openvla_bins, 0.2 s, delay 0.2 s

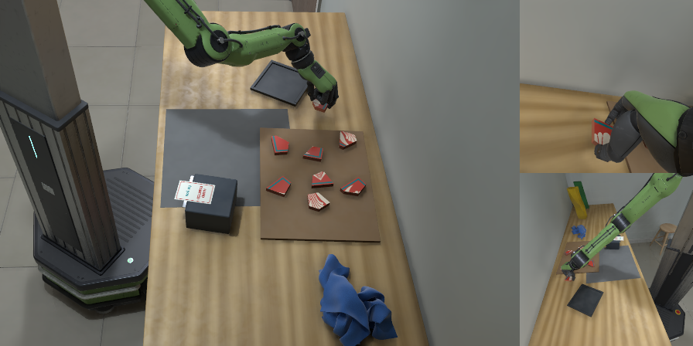R 180 -210 1720, 2 63 78, 83 43 -36, 24, tips 15 19 124, 15 73 125, 6 44 69, -10 41 61. Base. Camera 1231, 6 -64 -77

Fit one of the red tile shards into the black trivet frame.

128 128 127 128 128 128 25 128 128 128 128 128 128 128 128 128 128 128 128 128 128 140
